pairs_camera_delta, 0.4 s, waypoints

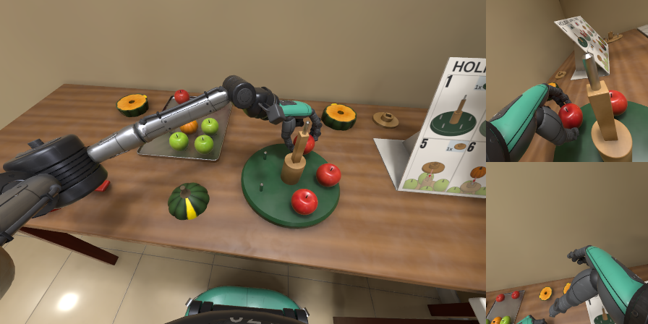R 381 -292 208, -68 10 73, 46 -71 53, 96, tips 15 -12 123, 21 106 124, 4 106 125, -13 107 122, -28 104 102. L 157 -54 494, 37 67 64, -85 52 -6, 47, tips 15 -14 124, 23 -76 126, 6 -76 125, -10 -42 56, -22 -41 51. Base. Head 4 44. Camera 433, -1 -62 -78

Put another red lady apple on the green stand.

R: position x=+0 y=+0 z=+0 rotation rx=+0.1 ry=+0.1 rz=+0.1 | L: position x=+0 y=+7 z=+8 grip=-14 thumb thumb_x=+1 thumb_y=-15 thumb_z=-2 index index_x=-1 index_y=+8 index_z=-1 middle middle_x=+0 middle_y=+8 middle_z=-2 ring ring_x=+0 ring_y=+0 ring_z=+0 little little_x=+1 little_y=+0 little_z=+0 | base forward=+0 left=+0 turn_left=+0.0
